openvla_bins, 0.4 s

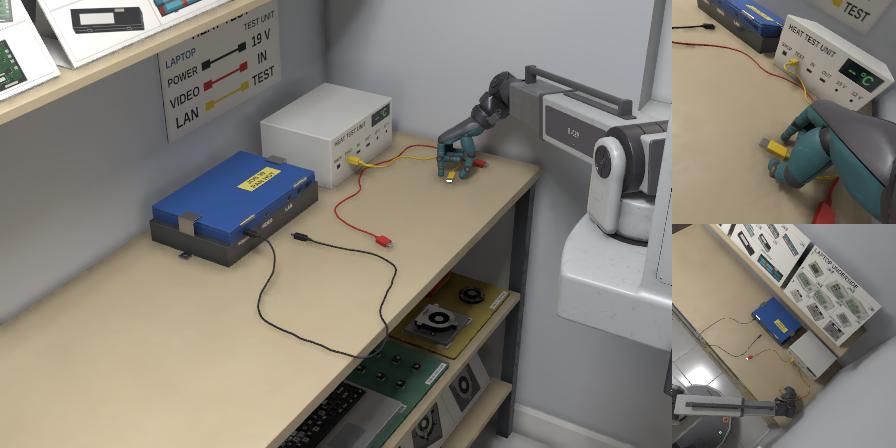R 272 -122 2279, -5 96 27, -96 -12 25, 16, tips 15 23 122, 15 72 123, 7 36 87, -9 31 79, -18 32 70. Base. Camera 1074, -2 -86 -51

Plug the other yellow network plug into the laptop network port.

128 130 129 128 128 128 38 128 129 129 128 124 128 128 128 128 128 128 128 128 128 128 128 128 128
